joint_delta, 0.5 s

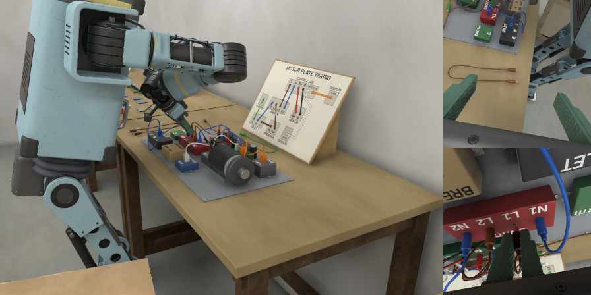R joints 96 4 -116 122 -141 94 -53, 338 8 66, 57 -1 -82, 0 100 -1, 10. L joints -26 55 61 130 123 -102 115, 212 380 250, 0 -70 -71, -100 -1 1, 99. Torso joints 483. Base. Camera -190 -1262 518, 43 83 -35, 89 -46 0

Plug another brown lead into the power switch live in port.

R494499492493491494501490 L500501499499500500500500 B500500500
